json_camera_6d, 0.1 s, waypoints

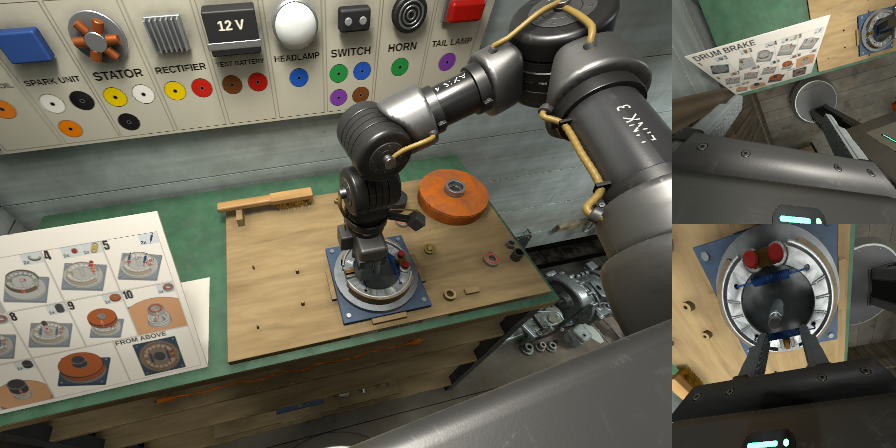R 49 78 642, 0 64 77, 22 75 -62, 43. L -426 -10 181, 9 47 88, 96 18 -20, 110. Base. Head -18 50. Camera 629, 0 -64 -77
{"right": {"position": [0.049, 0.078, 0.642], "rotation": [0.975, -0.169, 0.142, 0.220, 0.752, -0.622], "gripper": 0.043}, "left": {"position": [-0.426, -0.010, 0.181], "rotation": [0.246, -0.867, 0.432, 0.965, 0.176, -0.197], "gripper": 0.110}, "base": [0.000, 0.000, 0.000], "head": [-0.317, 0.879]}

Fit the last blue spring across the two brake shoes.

{"right": {"position": [0.048, 0.081, 0.645], "rotation": [0.976, -0.163, 0.147, 0.219, 0.752, -0.622], "gripper": 0.033}, "left": {"position": [-0.426, -0.010, 0.181], "rotation": [0.246, -0.866, 0.435, 0.965, 0.174, -0.198], "gripper": 0.110}, "base": [0.000, 0.000, -0.001], "head": [-0.305, 0.873]}
